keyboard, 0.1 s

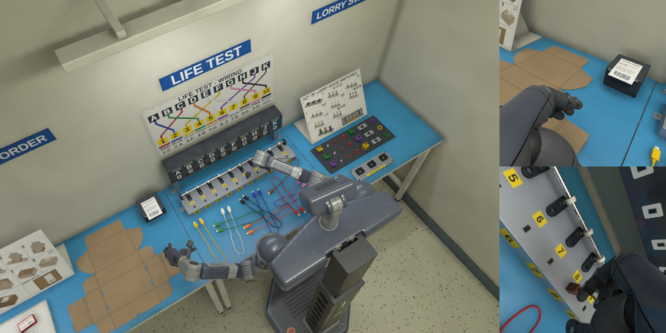R 10 1728 1107, 48 88 4, -55 27 79, 12, tips 15 28 125, 16 66 126, 7 43 74, -10 40 66, -21 39 60. L -393 1675 644, 10 77 63, 99 0 -15, 96, tips 15 12 123, 21 -106 124, 4 -106 125, -13 -107 122, -28 -104 102. Base. Camera 1855, -4 84 54, 100 5 0

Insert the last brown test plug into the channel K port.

R> d7 r1 s7 k5 q1 j4
